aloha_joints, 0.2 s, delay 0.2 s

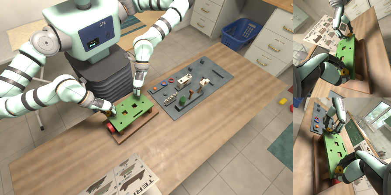R joints 45 75 -28 131 95 -81 49, 434 -208 122, 0 0 -100, 80 60 -1, 17, tips 12 24 104, 20 54 105, 5 54 105. L joints 108 45 -91 115 83 -54 68, 440 -38 122, 0 1 -100, -62 79 1, 17, tips 13 -26 104, 20 -55 105, 5 -56 106. Torso joints 231. Base. Camera 767 -285 699, -40 37 -84, 69 73 -1
[1.881, 0.788, -1.595, 2.008, 1.457, -0.943, 1.183, 0.21, 0.013, -0.026, 0.104, 0.020, -0.055, 0.105, 0.005, -0.056, 0.106, 0.784, 1.310, -0.483, 2.283, 1.664, -1.409, 0.850, 0.22, 0.012, 0.024, 0.104, 0.020, 0.054, 0.105, 0.005, 0.054, 0.105, 0.231, 0.000, 0.000, 0.000]

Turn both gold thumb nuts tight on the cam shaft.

[1.643, 0.736, -1.328, 1.700, 2.246, -1.098, -0.281, 0.03, 0.012, -0.031, 0.103, 0.020, -0.052, 0.104, 0.005, -0.050, 0.104, 1.140, 1.230, -0.865, 2.406, 1.624, -2.066, 2.245, 0.04, 0.014, 0.027, 0.103, 0.019, 0.053, 0.105, 0.006, 0.053, 0.105, 0.230, 0.000, 0.000, 0.000]
